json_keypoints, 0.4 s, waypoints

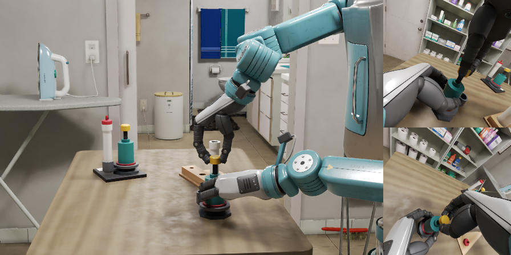R 447 111 843, -9 5 -99, 90 -42 -10, 17, tips 12 31 124, 22 62 124, 4 63 125. L 446 116 770, 45 -77 -45, -87 -50 0, 33, tips 21 -21 124, 21 -69 125, 5 -69 125. Base. Camera 417 1245 1136, 7 -98 -20, -100 -7 0
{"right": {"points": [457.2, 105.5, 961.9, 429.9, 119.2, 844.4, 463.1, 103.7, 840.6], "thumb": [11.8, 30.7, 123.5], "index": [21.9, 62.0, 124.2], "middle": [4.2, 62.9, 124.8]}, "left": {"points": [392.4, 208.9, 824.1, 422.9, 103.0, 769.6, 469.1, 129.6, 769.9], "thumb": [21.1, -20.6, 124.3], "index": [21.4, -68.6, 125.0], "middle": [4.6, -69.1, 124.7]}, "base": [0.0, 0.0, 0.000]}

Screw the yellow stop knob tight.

{"right": {"points": [457.6, 105.8, 962.2, 436.7, 116.2, 844.0, 456.4, 107.0, 841.8], "thumb": [19.6, 44.1, 120.0], "index": [20.9, 57.6, 122.8], "middle": [4.1, 58.8, 123.8]}, "left": {"points": [391.8, 210.3, 818.4, 427.0, 108.2, 762.6, 461.0, 127.6, 762.3], "thumb": [14.0, -44.8, 117.8], "index": [20.2, -54.6, 121.8], "middle": [4.9, -62.4, 123.1]}, "base": [-0.6, -0.4, 0.000]}
